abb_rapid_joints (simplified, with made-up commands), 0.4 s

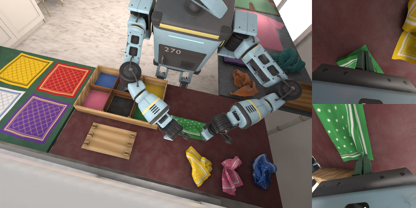R joints 98 -2 -100 57 103 -85 -33, 465 33 20, -38 2 -92, 92 -1 -38, 2. L joints 100 48 -100 104 76 -73 -76, 466 244 21, 1 1 -100, 71 -71 0, 2. Torso joints 446. Base. Camera 785 -43 793, -51 -4 -86, -22 97 9
T_ROB_R: MoveAbsJ [98.1,-1.7,-99.9,56.5,103.4,-85.5,-32.6], v10, fine, tool0;
T_ROB_R: g_MoveTo 1.8;
T_ROB_L: MoveAbsJ [99.6,47.8,-100.5,104.1,76.1,-73.4,-75.6], v10, fine, tool0;
T_ROB_L: g_MoveTo 1.9;
Set_torso [445.9];
Set_base [0.0,0.0,0.0];

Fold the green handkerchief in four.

T_ROB_R: g_MoveTo 1.3;
T_ROB_L: MoveAbsJ [99.5,47.7,-100.4,103.9,76.0,-73.3,-75.7], v10, fine, tool0;
T_ROB_L: g_MoveTo 16.9;
